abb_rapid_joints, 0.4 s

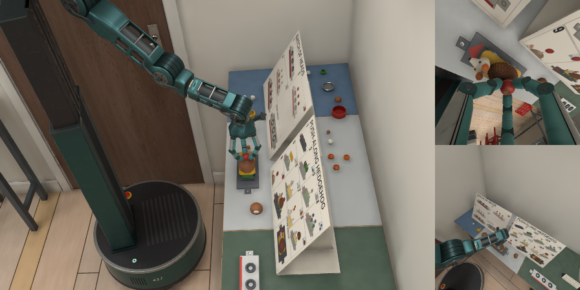R joints 39 43 36 21 -94 56, 474 -311 96, -4 -24 -97, -11 -96 25, 22, tips 0 -19 152, 17 10 151, -17 10 151. Torso joints 832. Base. Camera 292 -1454 1417, 5 68 -73, 97 -21 -12
MoveAbsJ [39.2,43.2,35.7,21.2,-93.5,56.0], vmax, fine, tool0;
g_MoveTo 21.8;
Set_thumb [0.0,-19.2,151.6];
Set_index [16.6,9.6,151.3];
Set_middle [-16.7,9.6,150.9];
Set_torso [832.4];
Set_base [0.0,0.0,0.0];

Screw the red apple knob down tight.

MoveAbsJ [39.8,39.4,43.0,25.7,-76.3,100.6], vmax, fine, tool0;
g_MoveTo 7.1;
Set_thumb [0.0,-8.4,146.7];
Set_index [3.7,1.7,144.5];
Set_middle [-4.7,1.6,144.8];
Set_base [-0.1,0.0,0.0];
